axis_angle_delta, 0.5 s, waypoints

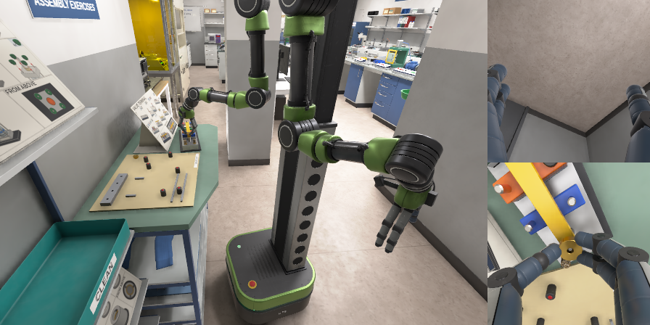R 374 -442 99, 0 0 -100, -90 45 0, 14, tips 0 -16 145, 12 15 146, -12 15 146. L -59 576 209, -4 6 -100, -95 -33 2, 126, tips 0 75 145, 12 -74 147, -12 -74 147. Base. Camera 447 871 649, -26 -82 -51, -96 29 2

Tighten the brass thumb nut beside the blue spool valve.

right position: -0.1 0.1 0.1; rotation: 0.00 0.01 1.00 27.1; gripper: 2.0; thumb: 0.0 -0.4 0.0; index: 0.0 0.3 0.0; middle: 0.0 0.4 0.0
left position: 0.0 0.0 0.0
base: 0.0 0.0 0.0
